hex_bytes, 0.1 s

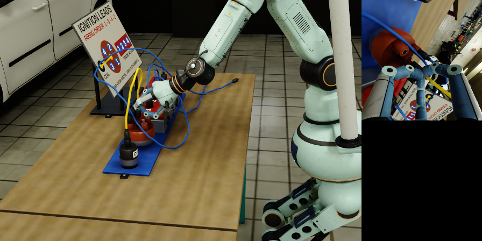R -163 630 1467, -83 55 13, -53 -84 13, 2, tips 0 -6 127, 10 2 133, -10 3 133. Base. Camera 770, -1 42 91, 100 3 0

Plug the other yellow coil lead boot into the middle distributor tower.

7FF7E0815800800800FFF800800800800800800800800800800800800
